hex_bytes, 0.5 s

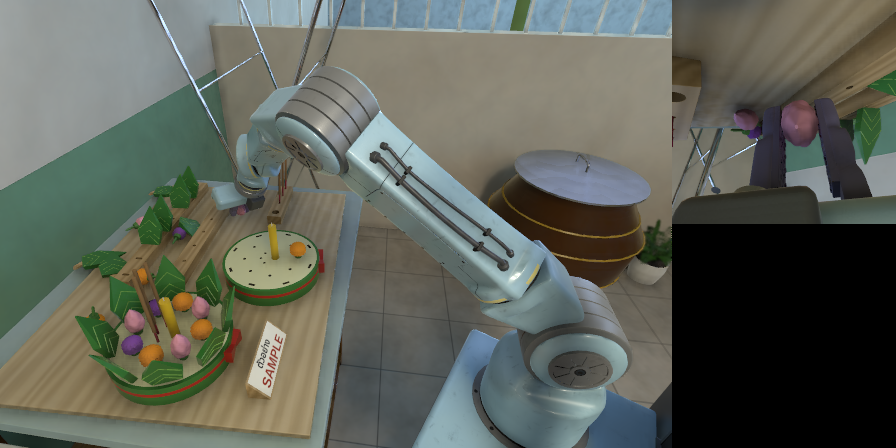R -212 472 759, -34 86 38, -81 -6 -59, 20. Base. Camera 547, 0 56 83, 100 -1 0

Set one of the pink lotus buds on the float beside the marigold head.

A3973A56C7D0E2896DC5F800800800
